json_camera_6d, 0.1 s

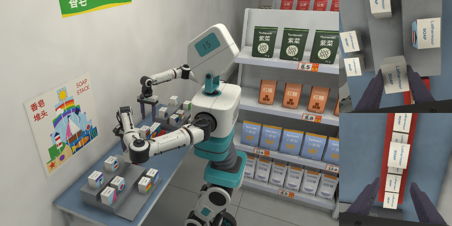R -137 36 1771, 2 88 47, -90 -19 38, 66. L -218 225 1482, 2 88 47, -93 -16 33, 46. Base. Camera 1059, -2 -88 -48
{"right": {"position": [-0.137, 0.036, 1.771], "rotation": [-0.427, 0.436, -0.792, -0.904, -0.189, 0.384], "gripper": 0.066}, "left": {"position": [-0.218, 0.225, 1.482], "rotation": [-0.368, 0.447, -0.815, -0.930, -0.156, 0.333], "gripper": 0.046}, "base": [0.000, 0.000, 0.000]}

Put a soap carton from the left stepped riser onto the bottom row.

{"right": {"position": [-0.117, 0.016, 1.808], "rotation": [-0.427, 0.437, -0.791, -0.904, -0.185, 0.386], "gripper": 0.066}, "left": {"position": [-0.212, 0.191, 1.519], "rotation": [-0.379, 0.445, -0.811, -0.925, -0.162, 0.343], "gripper": 0.040}, "base": [0.000, 0.000, 0.000]}
